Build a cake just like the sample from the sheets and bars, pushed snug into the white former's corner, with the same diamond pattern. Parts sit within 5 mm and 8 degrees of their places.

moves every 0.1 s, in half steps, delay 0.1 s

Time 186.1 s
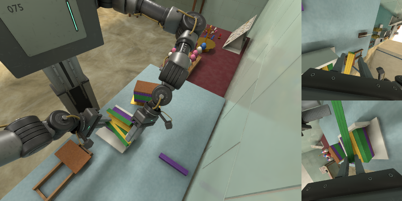C552 R458645328551572547447569450017e384577249 L485640306448571452448430451040e542572396

R458508552460488533500e672412563 L559540496524494484503e491472458
R457510550453484538500e706392609 L572568486536490474500e475472423
R456512546450482540500 L580576486545488465500
R457516545453484540500 L579574487546486461500
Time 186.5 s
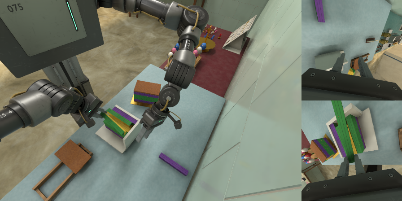C552 R450647339530591529441541431017e415562261 L497645306459583462443444440043e541566389

R458522546455486538500 L573572490546484458500
R474530539468490527500 L571578490543484458500
R491534524483494514500 L563580489537486461500
R497526509493498507500e512534522 L542568491525490474500
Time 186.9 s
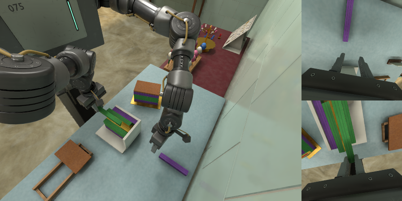C552 R443651347505600504442506418017e443553293 L512659304483598485440478423043e527565366

Re503518506 L520550491511496486500
L508528500
L501512504
hold
